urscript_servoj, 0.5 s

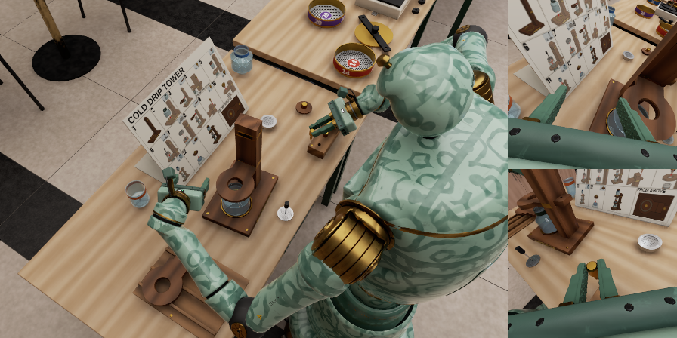R joints 63 73 -101 124 -29 -8 -90, 408 -181 119, 51 70 -50, 81 -59 0, 17. L joints 23 32 -3 102 -128 84 -71, 538 230 176, 45 -71 -53, -84 -54 1, 77. Torso joints 294. Base. Camera 16 566 1144, 36 -41 -84, -75 -66 0
servoj([1.1052, 1.2747, -1.7664, 2.1656, -0.5092, -0.1461, -1.5759]) # right
rq_move(216) # right
servoj([0.3968, 0.5581, -0.0473, 1.7728, -2.2325, 1.4747, -1.2367]) # left
rq_move(77) # left
set_torso([0.294])
set_base([0.000, 0.000, 0.0000])

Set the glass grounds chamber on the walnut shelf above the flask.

servoj([1.4829, 1.0766, -1.9629, 1.9547, -0.5826, 0.3217, -1.6797]) # right
rq_move(240) # right
servoj([0.4936, 0.5007, 0.0366, 1.4179, -2.2721, 1.2758, -1.2479]) # left
set_base([0.000, 0.000, -0.0001])
